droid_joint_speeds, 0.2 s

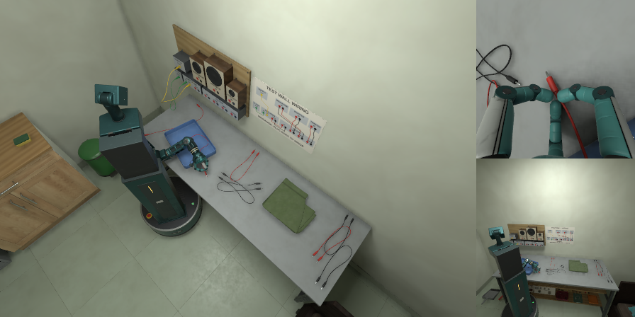R joints 88 3 113 -66 -82 -121, -81 -368 17, -50 -18 -85, 79 30 -53, 9, tips 0 -13 135, 10 6 135, -11 6 135. Torso joints 555. Base. Camera -979 -355 1620, 50 -14 -86, -29 -96 0

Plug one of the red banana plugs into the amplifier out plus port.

[-0.03, 0.02, 0.06, -0.01, -0.06, -0.06, 0.84, 0.000, 0.000, 0.000, 0.007, 0.006, 0.002, -0.008, 0.004, 0.002, 0.000, 0.000, 0.000, 0.00]
